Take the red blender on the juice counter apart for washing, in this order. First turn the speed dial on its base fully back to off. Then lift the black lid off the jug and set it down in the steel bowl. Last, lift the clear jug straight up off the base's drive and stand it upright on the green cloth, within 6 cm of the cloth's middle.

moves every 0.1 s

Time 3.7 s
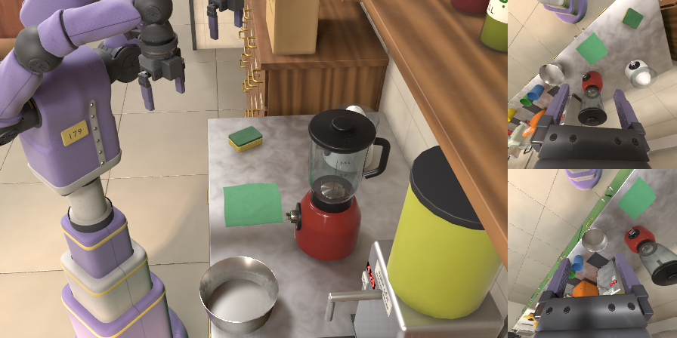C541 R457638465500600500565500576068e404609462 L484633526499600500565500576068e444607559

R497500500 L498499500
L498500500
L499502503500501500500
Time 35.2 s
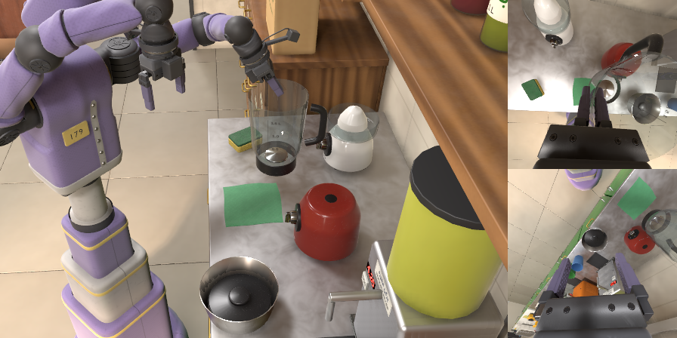C541 R458637465500600500565500576068e404609462 L514672525552586498506494400007e463652572

L471530521499509500500
L479541514499508500500
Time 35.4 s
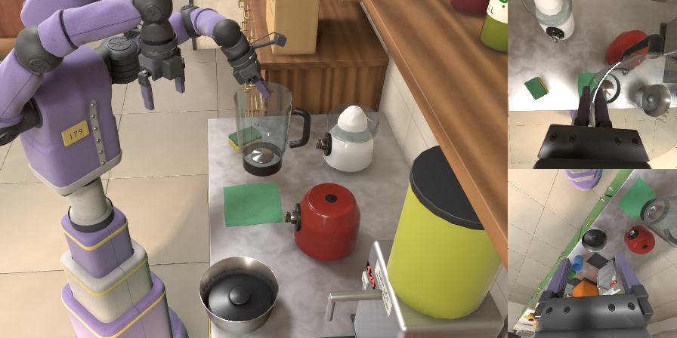C541 R457637465500600500565500576068e404609462 L507679530552585494499493400007e455651580

L487546506499508500500
L493547501499508501500e492502506
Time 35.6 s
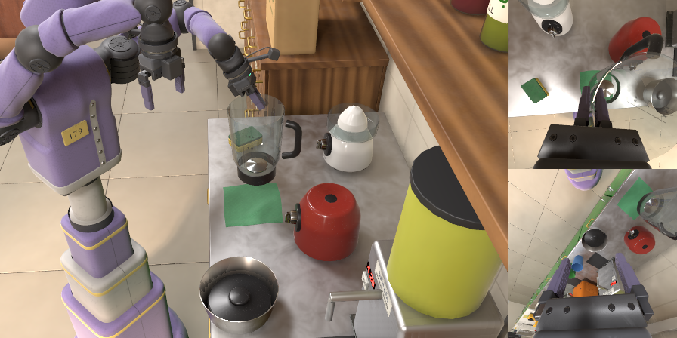C541 R457637465500600500565500576068e404609462 L505690532552585491493494400007e450650583

L495546499499507502500
L495542499499506502500
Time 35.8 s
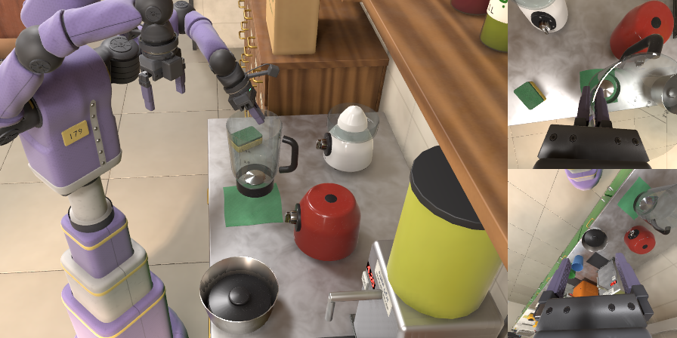C541 R458638465500600500565500576068e404609462 L505701532552585489488494401007e450651583

L495532500498505502500
L495520500498504501500
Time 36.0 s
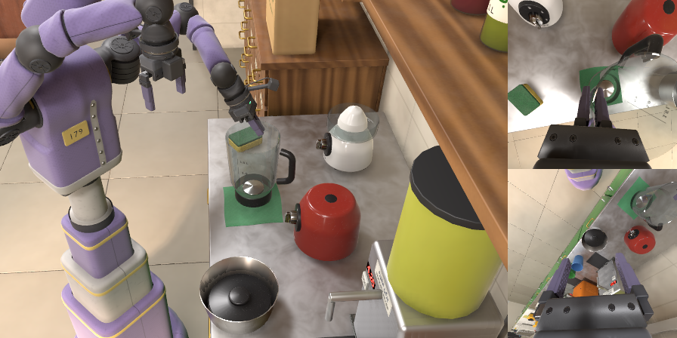C541 R458638465500600500565500576068e404609462 L505710532550585487484494401007e451652583

L496508500
L496500499499501501500
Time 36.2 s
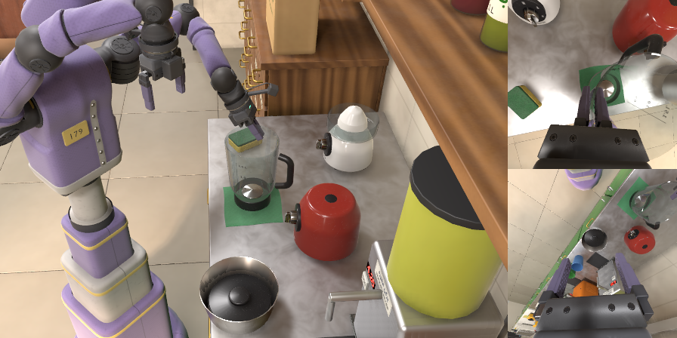C541 R458638465500600500565500576068e404609462 L505712532550585487483495402007e451652582

hold
hold
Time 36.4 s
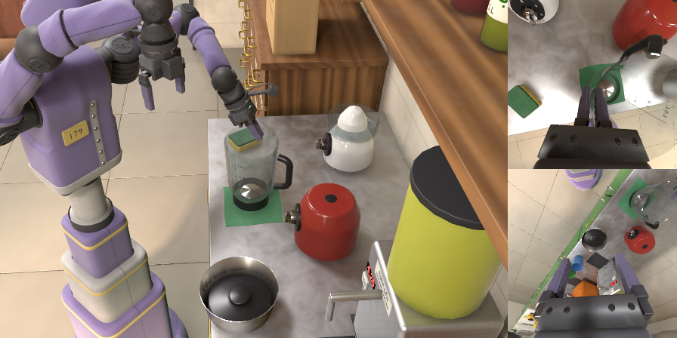C541 R458637465500600500565500576068e404609462 L504712532549586486482495402007e452652582

L498498500497500500500
hold
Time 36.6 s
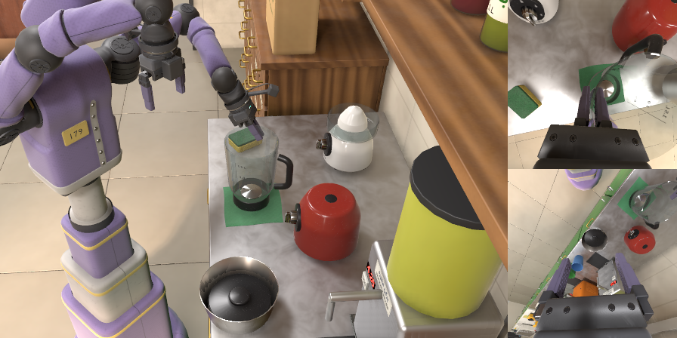C541 R458638465500600500565500576068e404609462 L505712532549586486482494402007e451652582

L497500500
L496506499498500499500
